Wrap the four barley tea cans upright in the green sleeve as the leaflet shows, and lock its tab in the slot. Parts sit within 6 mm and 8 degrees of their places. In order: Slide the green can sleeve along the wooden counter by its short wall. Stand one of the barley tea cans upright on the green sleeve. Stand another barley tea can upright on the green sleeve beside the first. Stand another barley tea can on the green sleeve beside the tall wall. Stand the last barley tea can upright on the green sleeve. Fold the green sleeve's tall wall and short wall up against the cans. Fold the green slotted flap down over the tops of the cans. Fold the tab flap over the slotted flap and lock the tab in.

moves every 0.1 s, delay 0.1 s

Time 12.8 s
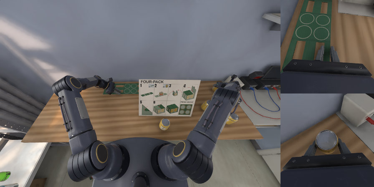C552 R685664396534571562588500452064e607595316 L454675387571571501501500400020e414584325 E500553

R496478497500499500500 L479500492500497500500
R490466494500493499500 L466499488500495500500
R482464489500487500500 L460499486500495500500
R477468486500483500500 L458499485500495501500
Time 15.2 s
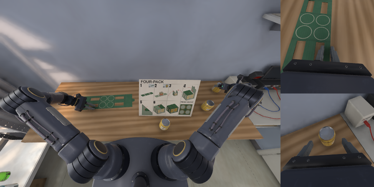C552 R681657389523571567595500468095e609583309 L403675343571571502502500400020e389574298 E500553

R506518516 L495499458500513500500
R505513513501500499500 L498499458500513500500
R503509509501500499460 L502499458500512500500
R501505505 L509500459500511499500
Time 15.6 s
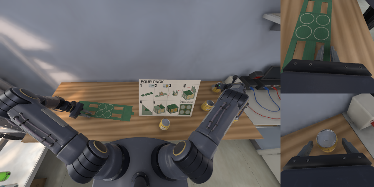C552 R683664395523571567595500468095e611594312 L402675325570571489484500401020e389570294 E500553

L515499463500509500500
L521499468499506500500
L527499472499504500500
R500499499 L531500476500501500500
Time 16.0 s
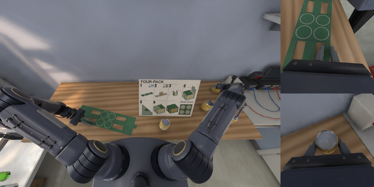C552 R683664396523571567595500468065e611595312 L411675311568571481474500403020e391565291 E500553

L533500480500498500500
L535499484500496500500
R500498499 L536499487500496500500
R499490498 L538499488500495499500
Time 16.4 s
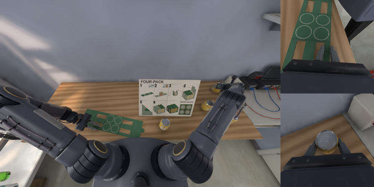C552 R683664396523571567595500468064e611595312 L426675304569571484478500402020e393560288 E500553

R497479497500499500500 L536499490500495499500
R489467493500493500500 L529499492500496500500
R480463488500488500500 L521500494500496500517
R473464484501484500500 L511500496
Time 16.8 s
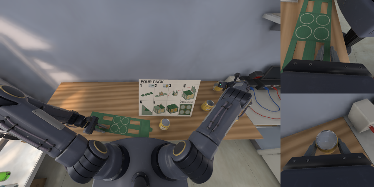C552 R679654393517571568597500476064e610584309 L439675300570571489485499401020e394558287 E500553

R469467482501482500500
R468473481500482500500
R467479481500483500500 L499499500
R464483479500483501500
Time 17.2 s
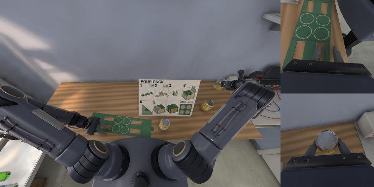C552 R666642385500570571600499501064e608570301 L440675300570570489485499401037e394558287 E500553

R464486477500483501500
R462489476500482500500
R461490476500482500500 L499498499
R460491475500482500500 L500490499
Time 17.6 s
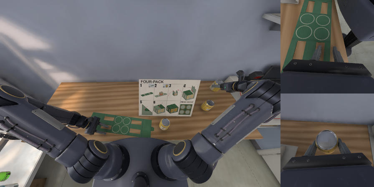C552 R651638376482571568596500526064e606560294 L440675300570570489485500401037e395558287 E500553

R461492475500482501500 L500480499
R462494476500483501500 L500477499
R465494478500485500500 L500479499
R472495483500488500500 L500488499
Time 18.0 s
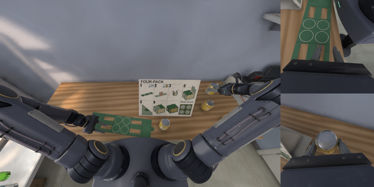C552 R635635366466571562588500548064e602553288 L440666301570571489485500401037e399551282 E500553

R480497488500491500500 L499495499
R491498494
hold
L500500499
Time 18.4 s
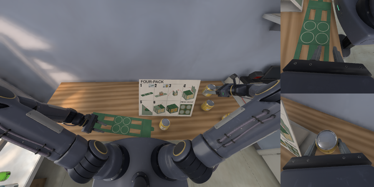C552 R630635363461571559583500555064e601551286 L440665300570571489485500401037e400550282 E500553

hold
R499499499 B499500500
B493502500
B480507499
R499497496 L499499497501500500500 B466512498
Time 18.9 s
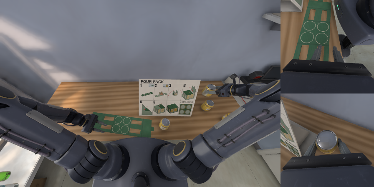C553 R630635363461571559583500555064e600551284 L440665300570571489485499401037e399550279 E500553

R499495494501500500500 B455515497
R499496497 B448517496
B445518496
B445519496
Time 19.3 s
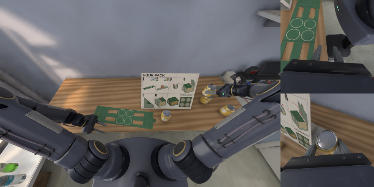C552 R630635363461571559584500555064e601551283 L440665300570571490485500401037e399550279 E500553

R499499500 B450517497
B459514498
B469510498
B484505499
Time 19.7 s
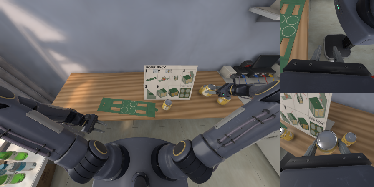C552 R630635363461571559583500555064e601551286 L441665301570571490485500401037e400550281 E500553

hold
hold
hold
L499500498
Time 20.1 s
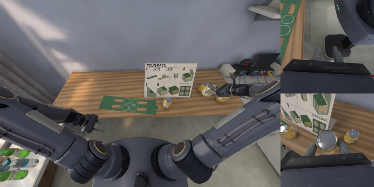C552 R630635363461571559583500555064e601551286 L440665300570571490485500401037e400550281 E500553

hold
hold
hold
R488497500500499500500
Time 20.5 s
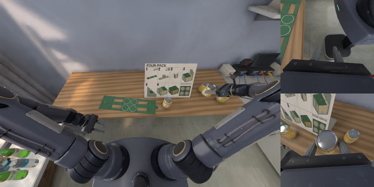C552 R630635363461571559583500555064e602551287 L440665300570571490485500401037e400550282 E500553

R474496500501498500500
R460494501501497500500
R450494502501495501500
R445493503501494501500
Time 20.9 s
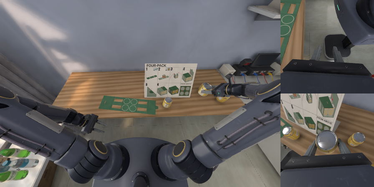C552 R618634364459570558582499558064e596546283 L440665300570571490485500401037e400550282 E500553

R443494502501494501500
R442494501501494501500
R443495501500494501500
R442496501500494501500
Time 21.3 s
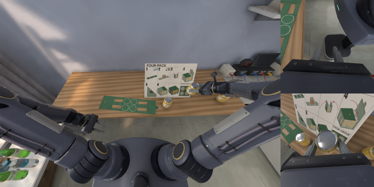C552 R590632365453569555576500566064e591541280 L440665300570571490485500401037e400550282 E500553

R442497501500494500500
R443499500500494500500
R442500500501493500500
R442503499501493500500
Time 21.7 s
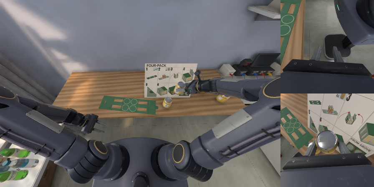C552 R568632366449569551570500571064e586539279 L440665300570571490485500401037e400550282 E500553

R443505499500493500500
R444506499499492501500
R444508499500491501500
R445510498500492500500
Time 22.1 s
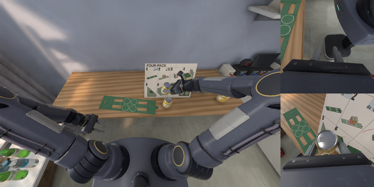C552 R544635366443569544562500579064e583539285 L441665300570571490485500401037e400550282 E500553

R444512497500491500500
R446514497500490500500
R446516498500489500500
R447517498500489500500
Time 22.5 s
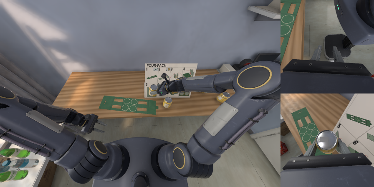C552 R520641366438570536550500587064e578544297 L441665300570571490485500401037e401550282 E500553

R446519497500488500500
R448520497500487500500
R449521496500485499500
R450521496501485499500
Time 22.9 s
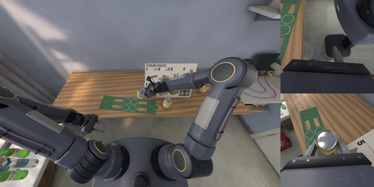C552 R497650365433570523533501594064e568551312 L441665300570571490485500401037e401550281 E500553

R454521497501486500500
R466516498500489500500
R477511498500491500500
R489504498
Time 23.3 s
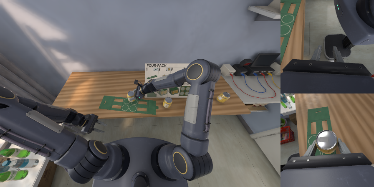C552 R479658364430571510514500599064e557559320 L441665300570571490485500401037e401550281 E500553

hold
hold
hold
hold
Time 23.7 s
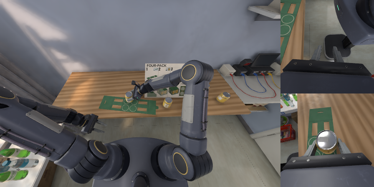C552 R478659364430571509512500599064e556560321 L441665300570571490485500401037e401550281 E500553

hold
R502499500
R503499500
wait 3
R494501499
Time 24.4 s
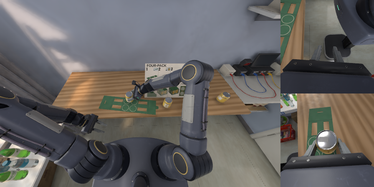C552 R478659364430571509512500599064e556560321 L441665300570571490485500401037e401550281 E500553

R488504500
R485506500
R486507500
R491506499
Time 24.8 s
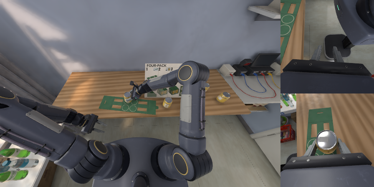C552 R473662364430571509512500599064e552563323 L441665300570571490485500401037e401550281 E500553

R496506499500500500510
R499503500500500500507
hold
hold
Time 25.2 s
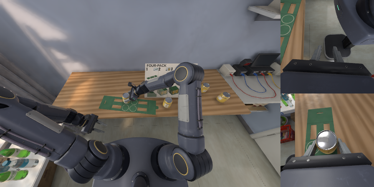C552 R471664365430571509512500599074e551564324 L441665300570571490485500401037e401550281 E500553

hold
hold
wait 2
R509491498 L511497505500497501540
R518482497 L522494511500494502540
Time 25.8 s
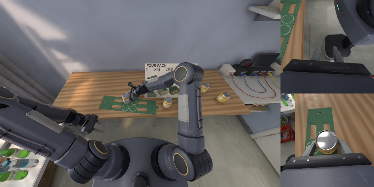C552 R471664364430571508512500599071e552563324 L441665301570571490486500401037e401549281 E500553

R527475496 L535491517501491502540
R534472495500501501524 L544489522501488503540
R542475496500505501500 L549489524500487503540
R549480496500510500500 L552489524500487503540
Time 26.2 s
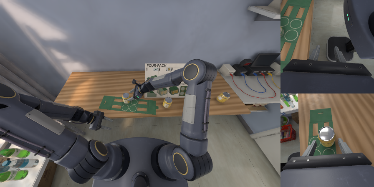C552 R483653363430571510514500599071e562554315 L457662309568573500500500400061e407546282 E500553

R553486497500513500500 L551490523500488503527
R555489498500514500500 L551490522500488502500
R555491499500513501500 L552490522501487501500
R557492500500513500500 L553490521501487501500
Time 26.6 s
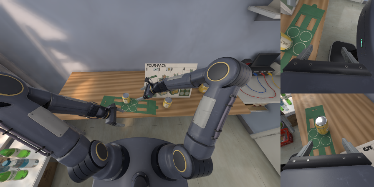C552 R509647362433570525535500594095e576547304 L481658320564576513521500402095e412545289 E500553

R557494501500512500500 L552491520500488501500
R557495502500512500500 L553491520500488501500
R557496503500512500500 L553490520500487500500e502532543
R556497503500511500500 L551490520500487499500e514530543
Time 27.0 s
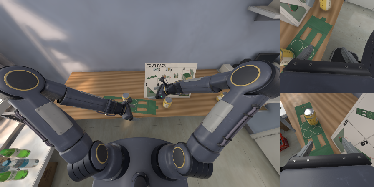C552 R530645363438570535549500587095e584544294 L500655328559578522535500406095e413555304 E500553

R557497503500511500500 L553490520501487499500
R557498504500511500500 L554492519501487499500
R558498505500512500500 L555492518502486498500
R557498505500511500500 L553494517503485497500
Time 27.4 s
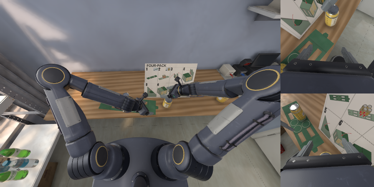C552 R555644365444570545563500578095e589543288 L523652336554577534553500415095e429564321 E500553

R557498505500511500500 L551495516503485496500
R557499505500511499500 L548497514503486496500e550521520
R556499506500511499500 L538498510504488497500
R556499506500511500500 L526499507503492497500
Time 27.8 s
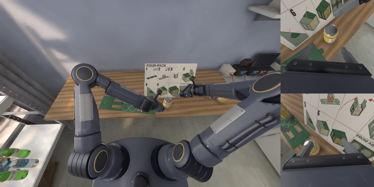C552 R579644368453570554575500566095e592545286 L544650343549573547569500428095e449572329 E500553

R556499506500511500500 L513499503502496498500
R556499507501511500500
R555500507501511500500
R556501508500511500500
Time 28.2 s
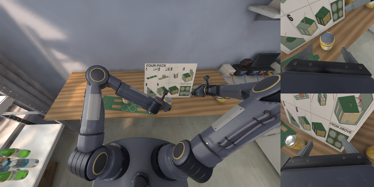C552 R604644371462570561585500553095e597549288 L549650344548571552573500432095e453573330 E500553

R556502508500510499500
R557503509500509499500
R555504510500509500500
R554505511500508500500
